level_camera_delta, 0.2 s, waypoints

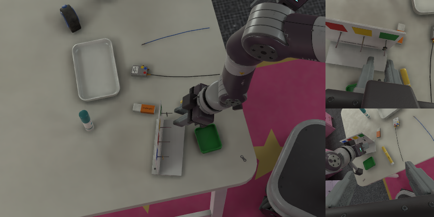R 170 1110 724, -62 73 -27, 0 35 94, 94. L -28 1311 559, -56 83 5, 9 0 100, 24. Camera 1400, -5 91 41, 100 6 0

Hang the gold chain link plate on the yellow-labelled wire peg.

R500500500500500500500 L504499444500500500500
